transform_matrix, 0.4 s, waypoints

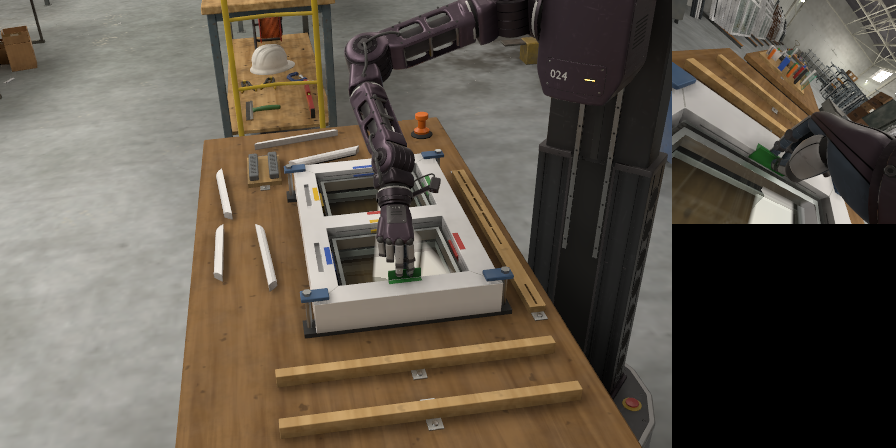R 552 -109 930, 15 12 -98, 79 59 19, 0, tips 13 32 104, 22 41 105, 4 44 105, -8 36 47, -18 35 43. Base. Camera 1432 483 1675, -65 -55 -52, -62 78 -5
matrix: -0.600 0.785 0.155 0.552 0.800 0.588 0.115 -0.109 -0.001 0.193 -0.981 0.930; gripper: 0.000; thumb: 0.013 0.032 0.104; index: 0.022 0.041 0.105; middle: 0.004 0.044 0.105; ring: -0.008 0.036 0.047; little: -0.018 0.035 0.043
base: 0.000 0.000 0.000

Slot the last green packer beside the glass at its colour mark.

matrix: -0.599 0.792 0.119 0.553 0.801 0.595 0.070 -0.108 -0.015 0.137 -0.990 0.926; thumb: 0.017 0.051 0.096; index: 0.017 0.032 0.101; middle: 0.004 0.036 0.100
